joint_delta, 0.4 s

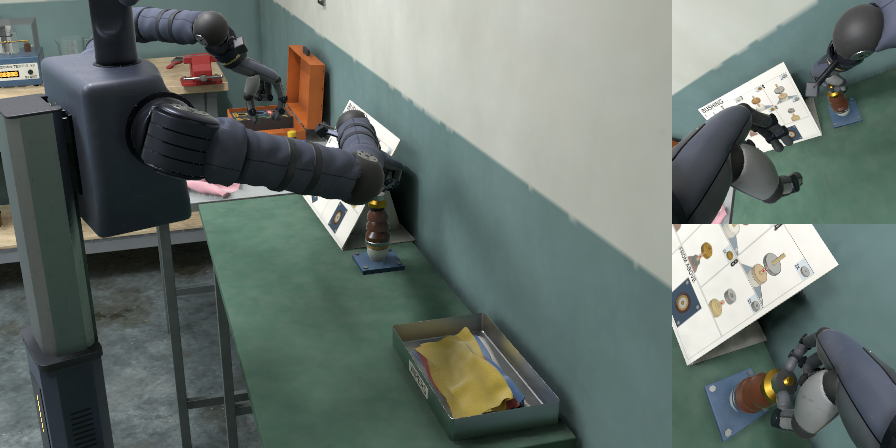R joints 69 6 -77 72 41 -65 47, 633 77 164, 1 1 -100, 93 35 1, 14, tips 13 27 107, 17 66 108, 6 45 63, -10 42 56, -22 41 51. L joints 117 64 -98 139 75 -80 77, 423 199 363, 0 -5 -100, -100 0 0, 33, tips 16 -22 125, 24 -71 126, 6 -71 126, -10 -40 66, -22 -39 59. Torso joints 816. Base. Camera -378 -1454 843, 47 80 -37, 86 -51 -2

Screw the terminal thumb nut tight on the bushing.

R500497501500492486520486t507524487i505476485m500500500r499501500l500501500 L500499500500500499502501t500500500i500499500m500500500r500500500l500500500 B500500500
